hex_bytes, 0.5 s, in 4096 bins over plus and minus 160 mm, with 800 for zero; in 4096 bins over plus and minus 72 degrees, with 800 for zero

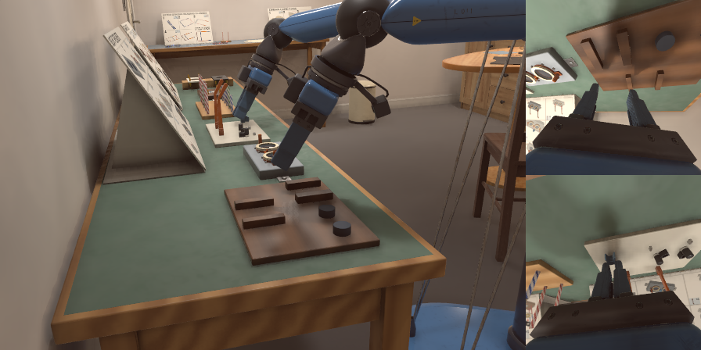R -72 263 1187, -48 87 -11, 22 0 -98, 9. L 27 218 684, -49 87 10, -21 0 -98, 52. Base. Camera 302, -1 35 94, 100 4 0

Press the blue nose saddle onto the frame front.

700989646800800800FFF800800800800800800738800800800
